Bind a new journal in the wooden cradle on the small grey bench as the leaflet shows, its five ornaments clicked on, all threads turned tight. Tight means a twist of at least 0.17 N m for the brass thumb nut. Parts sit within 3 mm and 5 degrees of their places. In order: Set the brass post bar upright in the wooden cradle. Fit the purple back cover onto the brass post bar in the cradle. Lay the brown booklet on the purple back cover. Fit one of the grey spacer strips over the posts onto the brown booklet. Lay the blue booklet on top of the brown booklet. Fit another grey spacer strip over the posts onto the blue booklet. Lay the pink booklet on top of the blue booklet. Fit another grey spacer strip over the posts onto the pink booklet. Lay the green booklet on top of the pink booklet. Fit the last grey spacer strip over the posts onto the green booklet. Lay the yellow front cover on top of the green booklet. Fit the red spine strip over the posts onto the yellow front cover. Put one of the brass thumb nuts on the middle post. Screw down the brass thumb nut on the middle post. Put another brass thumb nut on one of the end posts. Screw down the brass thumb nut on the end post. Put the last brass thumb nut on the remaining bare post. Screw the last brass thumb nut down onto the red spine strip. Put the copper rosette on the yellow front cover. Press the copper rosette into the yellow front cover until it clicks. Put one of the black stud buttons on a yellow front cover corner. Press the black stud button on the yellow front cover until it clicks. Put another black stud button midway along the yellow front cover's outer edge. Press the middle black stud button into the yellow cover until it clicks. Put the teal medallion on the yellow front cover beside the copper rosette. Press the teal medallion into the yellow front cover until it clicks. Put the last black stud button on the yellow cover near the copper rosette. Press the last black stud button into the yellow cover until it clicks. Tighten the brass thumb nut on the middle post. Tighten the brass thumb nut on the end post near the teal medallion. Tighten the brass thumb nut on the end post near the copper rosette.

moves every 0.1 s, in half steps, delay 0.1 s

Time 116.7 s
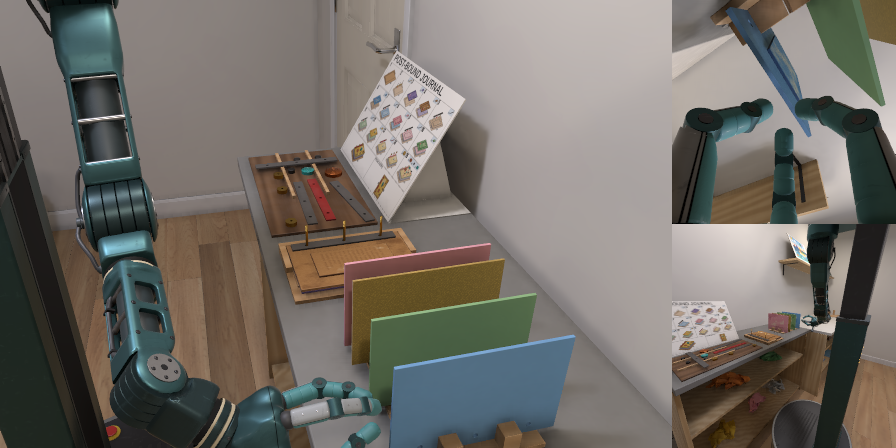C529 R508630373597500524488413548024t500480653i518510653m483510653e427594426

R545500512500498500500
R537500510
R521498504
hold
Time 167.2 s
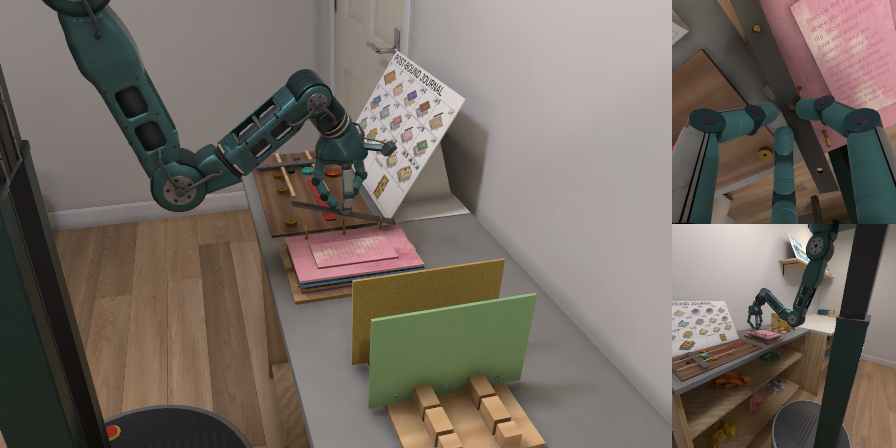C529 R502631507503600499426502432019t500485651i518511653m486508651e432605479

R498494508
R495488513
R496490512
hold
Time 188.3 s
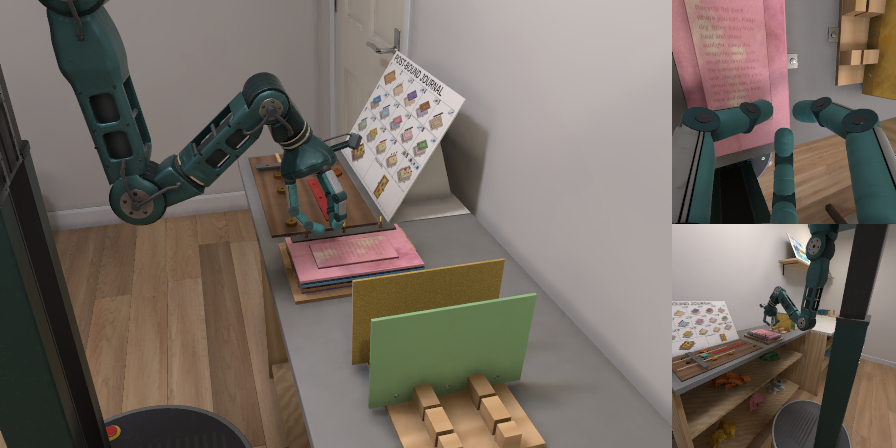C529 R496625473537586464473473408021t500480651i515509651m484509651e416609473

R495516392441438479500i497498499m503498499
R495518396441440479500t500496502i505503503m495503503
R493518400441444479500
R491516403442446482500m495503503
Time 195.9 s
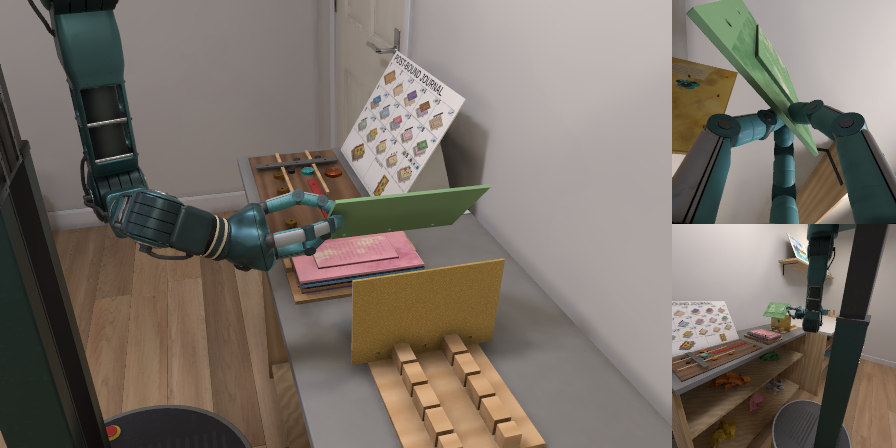C529 R497603438597487519493405470000t500494651i511506653m495503651e408609474

R462570600557498516500
R460568601554498517500
R460568601554496517500
R459566598554496517500
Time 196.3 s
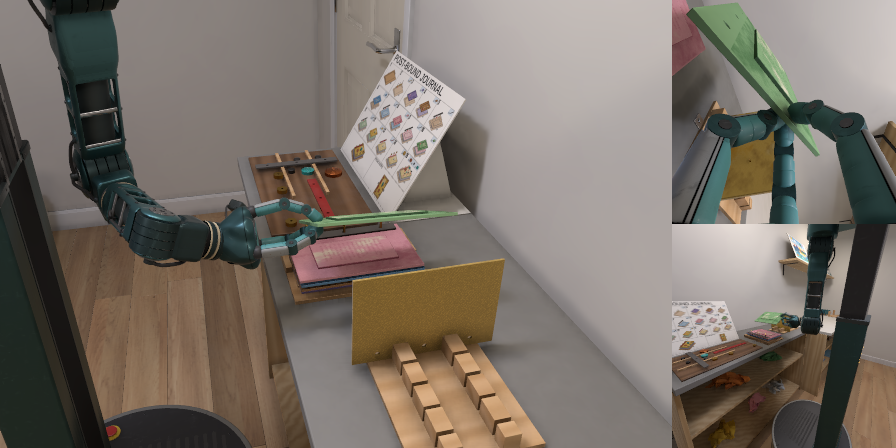C529 R489617458598492516504424435000t500494651i511506653m495503651e397606490

R461564590552498518500
R469556569540498514500
R481544546527498509500
R491526522513498505500
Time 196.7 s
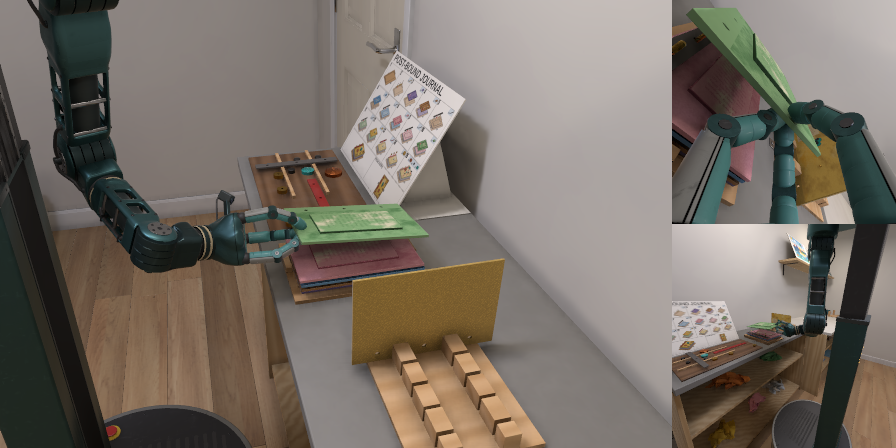C529 R482630475599497515512450414000t500494651i511506653m495503651e387602498

hold
R500500500
hold
hold
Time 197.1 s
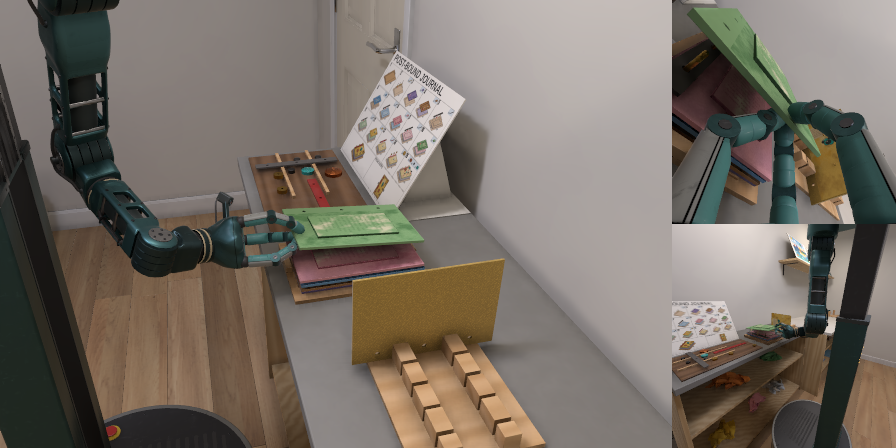C529 R481632477599498516513454412000t500494651i511506653m495503651e385601498

hold
R502504496504504497500
R503510495505506498500
R502510496504506500500
R501506498
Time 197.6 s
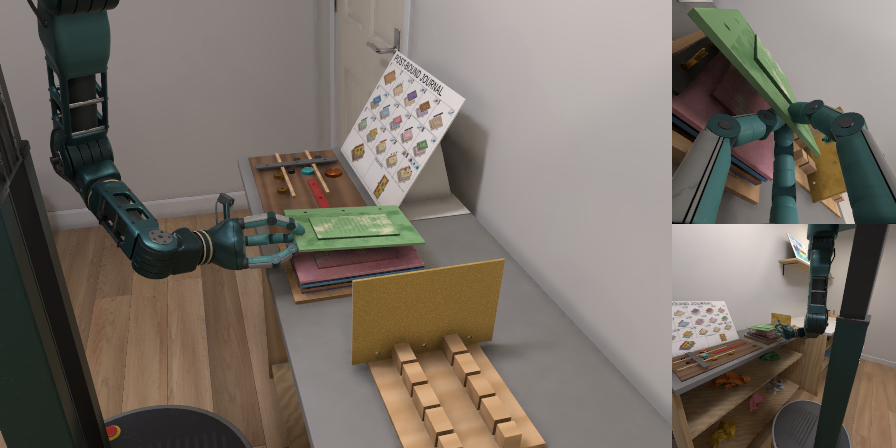C529 R481633477599498514511455411000t500494651i511506653m495503651e385601498

R500504500
R500504500501500498500
R500504500
R501506498
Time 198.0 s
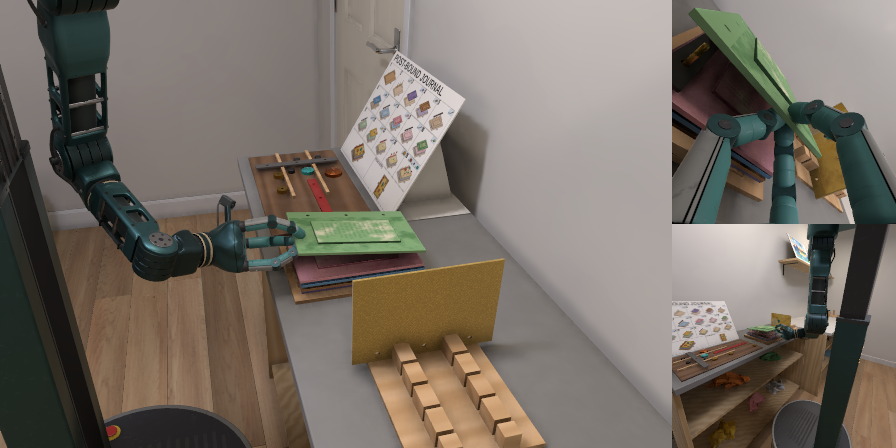C529 R482634476599498512510456411000t500494651i511506653m495503651e385601498

R501508498
R500510500
R500512500
R500516500
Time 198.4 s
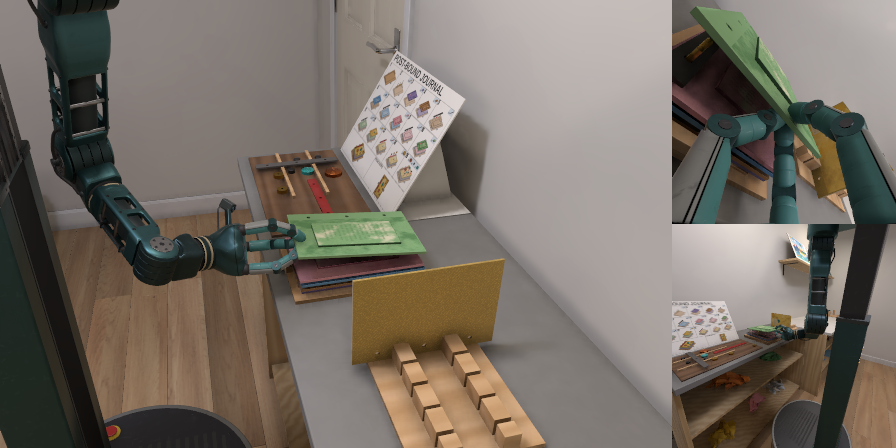C529 R482636476599497512510456411000t500494651i511506653m495503651e386602497

R500516500
R500516500
hold
R500504500
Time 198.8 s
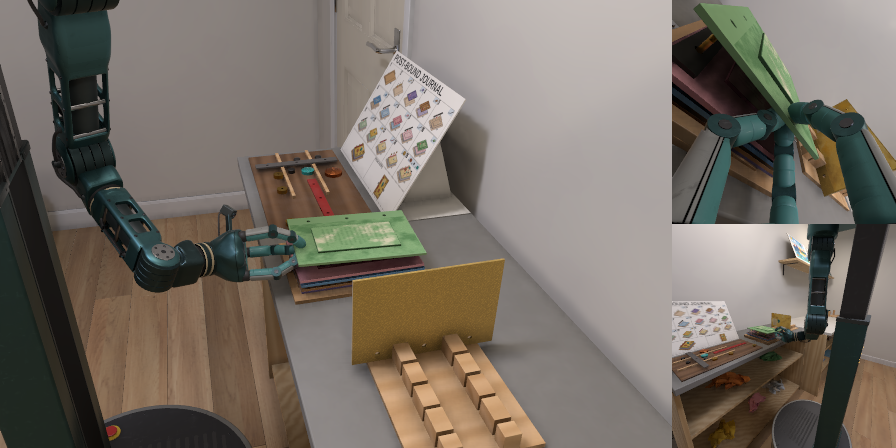C529 R482639476599497512510456411000t500494651i511506653m495503651e387602496

hold
hold
R500484500
R500470500
R499464502
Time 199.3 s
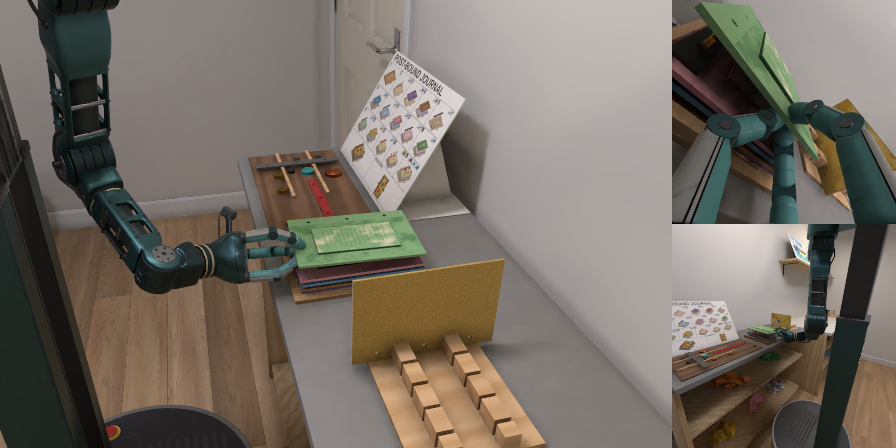C529 R482639476599497512510456411000t500494651i511506653m495503651e387602496

R499468502
R500480500
R500492500
hold
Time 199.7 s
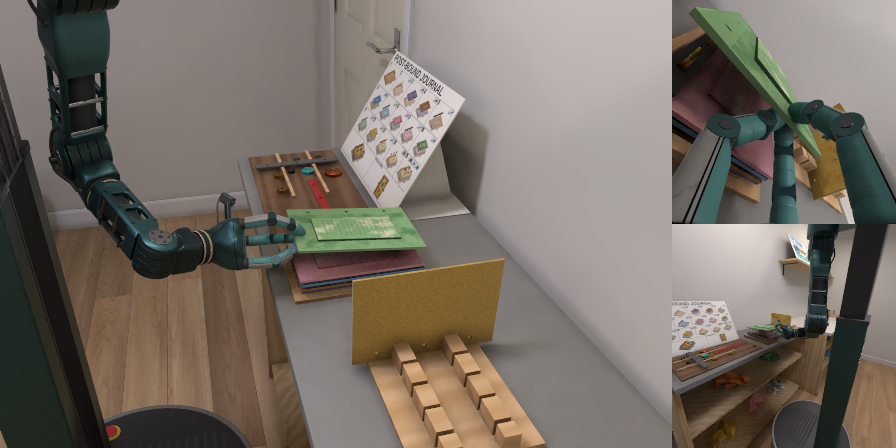C529 R482633476599498512510456411000t500494651i511506653m495503651e385601498

hold
R500504500501496498500
R499508497501494498500
R499508497501496498500
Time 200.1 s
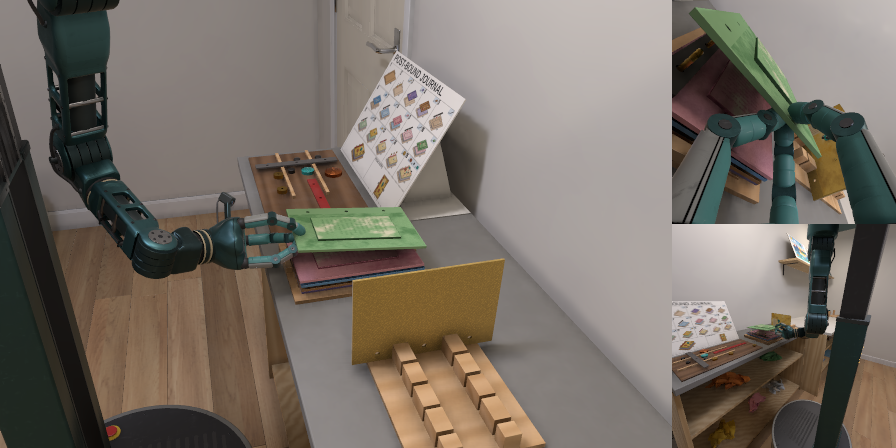C529 R482633476599497513511456411000t500494651i511506653m495503651e385601498

R501506498501498498500
R502506501
R500508500
R500510500
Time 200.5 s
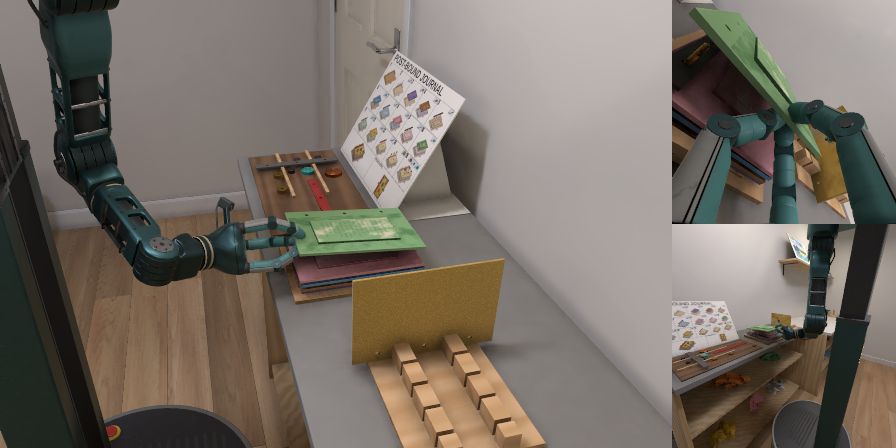C529 R482635476599497515512456411000t500494651i511506653m495503651e387602497

R500512500
R500512500
R500514500
R500516500
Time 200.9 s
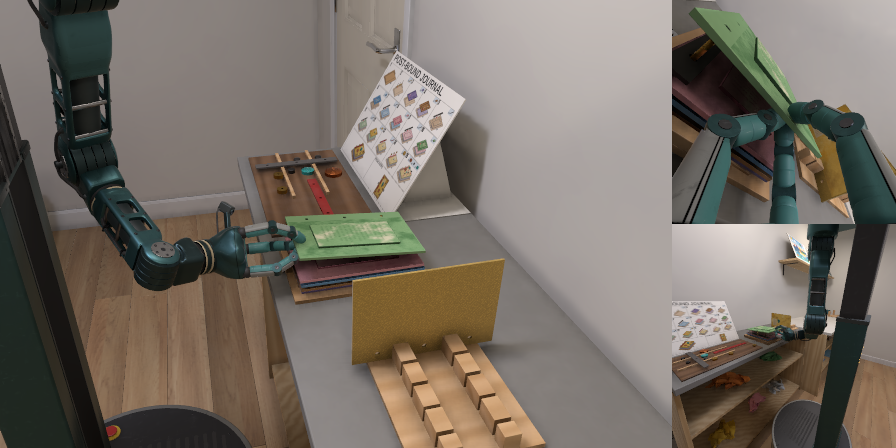C529 R482637476599496515512456411000t500494651i511506653m495503651e388603496

R500514500
R500510500
hold
hold
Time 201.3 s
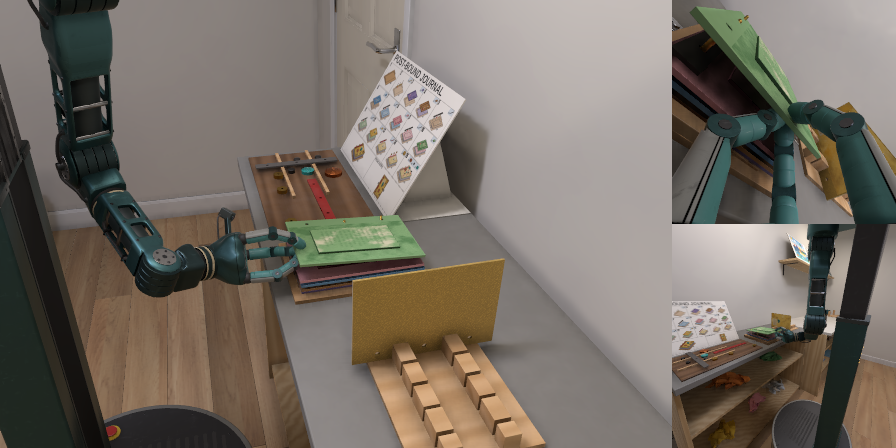C529 R482640476599496515512456411000t500494651i511506653m495503651e389603495

hold
R500500500494498512500
R498502499489496526500
R498502499486494531500
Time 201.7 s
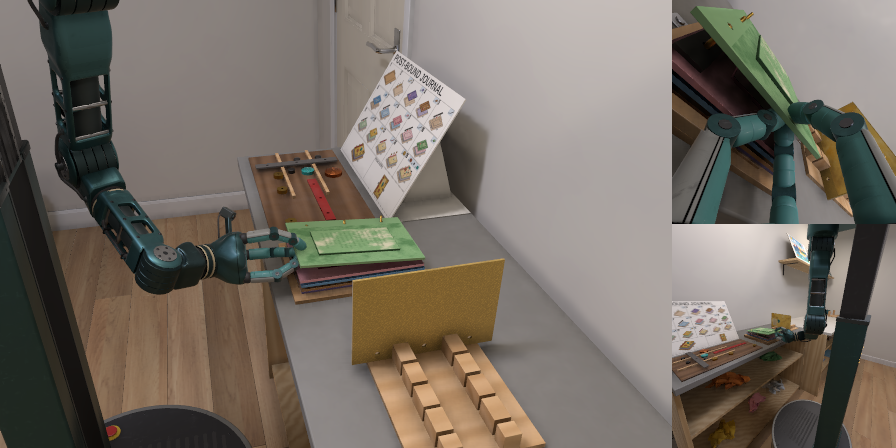C529 R482640476599503516516455412000t500494651i511506653m495503651e388603496

R498502499485494528500
R501500498490496520500
R501500498
hold
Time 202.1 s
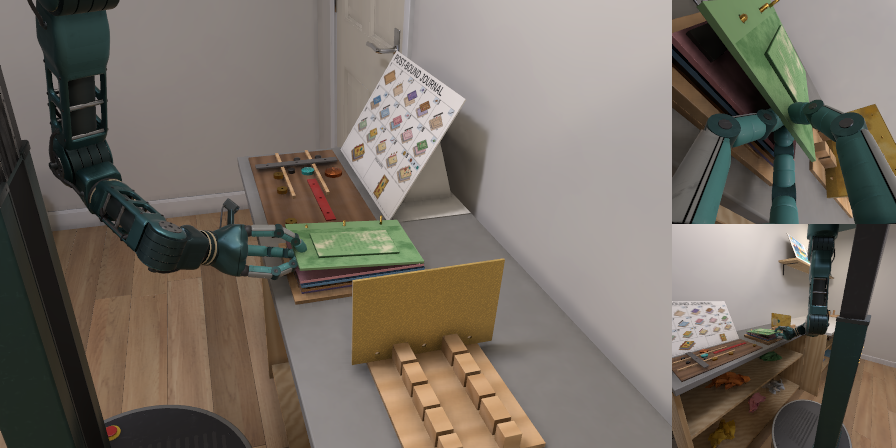C529 R481641476596521519527452417000t500494651i511506653m495503651e386602495

hold
Rt500514491i479488486m519489486
Rt500500501i499500500m501500500
Rt500499500i501500500m499500500
Rt500499500i501500500m499501500
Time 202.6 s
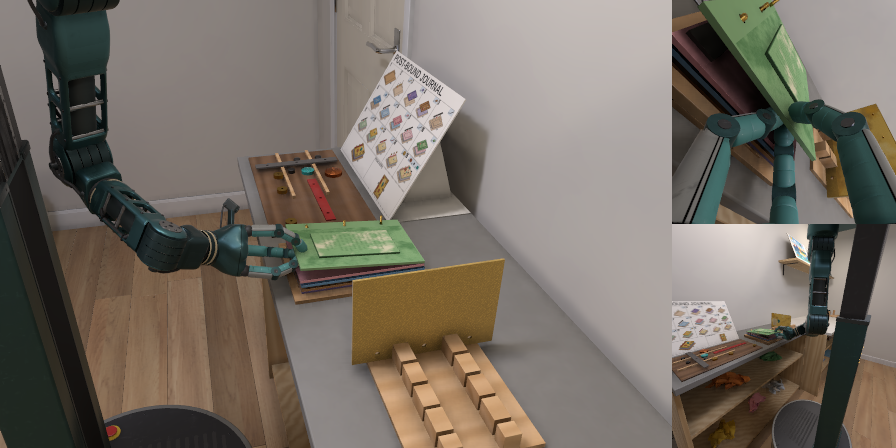C529 R481641476596521519526452417003t500492652i512507653m494504652e386602495

Rt500499499i500500499m499501499
Rt500498499i501501499m499501499
Rt500492500i505503499m492504500
R500500500t500490500i505503499m491505500
Rt500493501i503502500m490506501
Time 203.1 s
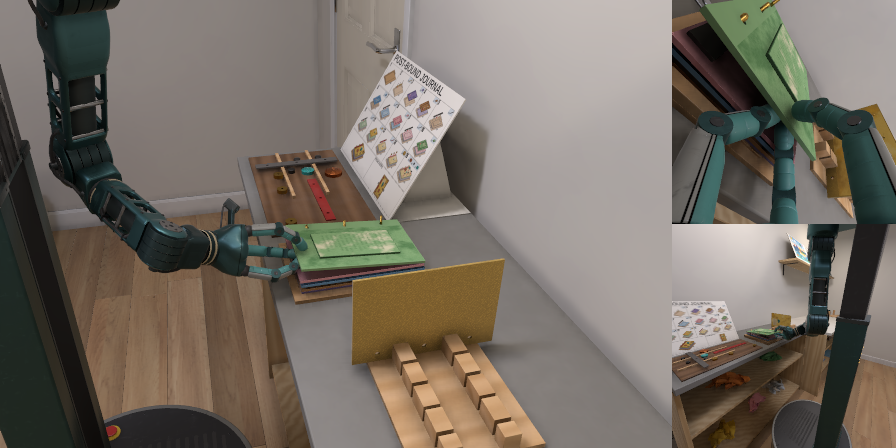C529 R481641476596521519527452417013t500486652i516509652m489506651e386602495

Ri499500500m492504501
R500500500499496506500m493504502
R499498497495490518500
R496498495494486524500
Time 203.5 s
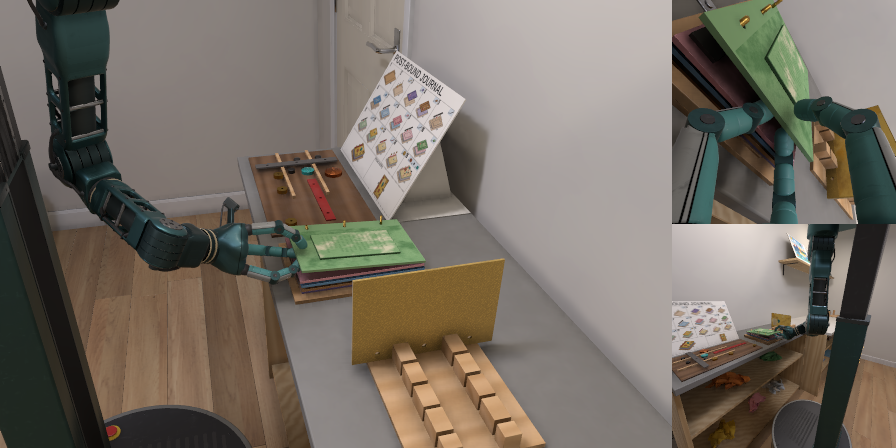C529 R481641476595524520530452418021t500482652i516509652m484509651e386603495

R492498494495486522500t500501500i499499500
R486500493497490514500t500505498i494497497m505497498
R480502492498496508500t500508496i490494495m510494495
R474504493t500509496i489493494m513493494
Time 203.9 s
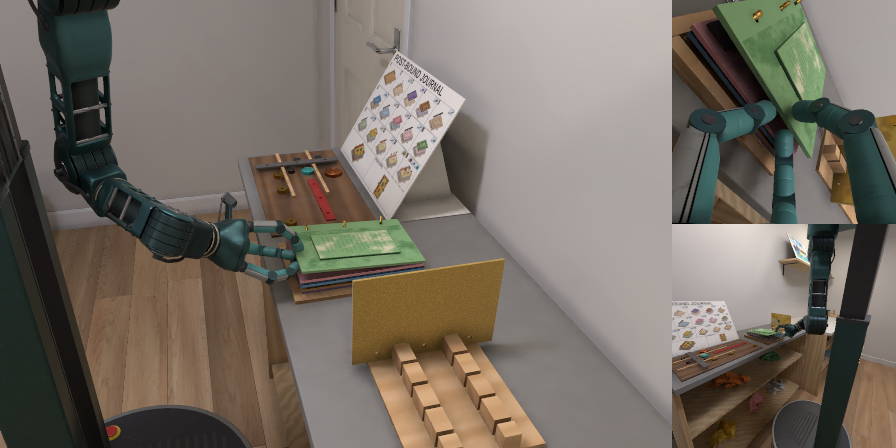C529 R479641475589537527543454422017t500484651i513508651m483510651e389604492

R470502493t500504498i495497497m507496497
R474502493t500493503i508505504m495503504
hold
R498500499
